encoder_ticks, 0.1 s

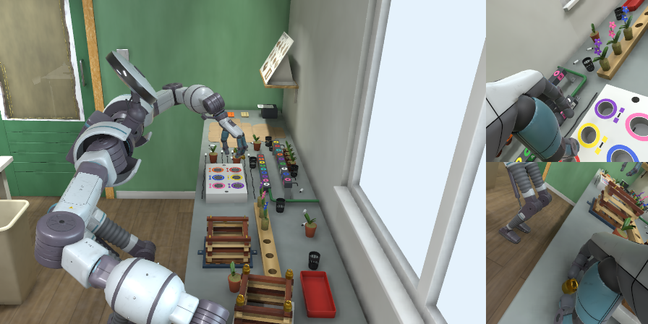R joints 136 94 -117 74 127 -91 -115, 455 -756 0, 0 0 -100, -1 100 0, 17, tips 24 32 133, 26 84 135, 8 54 93. L joints 117 77 -74 139 74 -68 40, 559 226 177, 0 0 -100, -90 44 0, 36, tips 21 -29 153, 34 -86 155, 9 -86 155. Torso joints 339. Base. Camera 507 -1596 976, 5 91 -42, 100 -4 3
3598,3121,717,2895,3494,1012,743,17,24,32,133,26,84,135,8,54,93,3377,2919,1211,3632,2889,1273,2501,36,21,-29,153,34,-86,155,9,-86,155,339,0,0,2048

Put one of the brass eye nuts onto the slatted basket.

3598,3124,717,2897,3493,1013,743,12,24,36,133,26,80,135,8,54,93,3377,2919,1211,3632,2889,1272,2501,36,22,-30,153,34,-87,155,9,-86,155,339,0,0,2048
